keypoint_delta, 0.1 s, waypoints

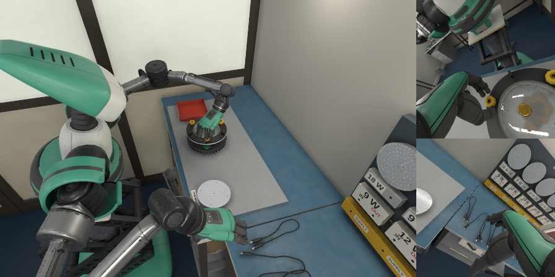R 15 588 288, 0 100 0, 96 0 27, 96, tips 15 -12 123, 21 106 124, 4 106 125, -13 107 122, -28 104 102. L -15 697 788, 0 100 -1, 75 0 66, 31, tips 15 -24 124, 24 -70 125, 6 -70 125, -10 -40 66, -21 -39 59. Base. Camera 1605, -1 67 74, 100 1 0

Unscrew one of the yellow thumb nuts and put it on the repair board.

R500500500t500500500 L501502499502500489495500517t500499500i500499501m500500500r500500500l501500499 B500500500
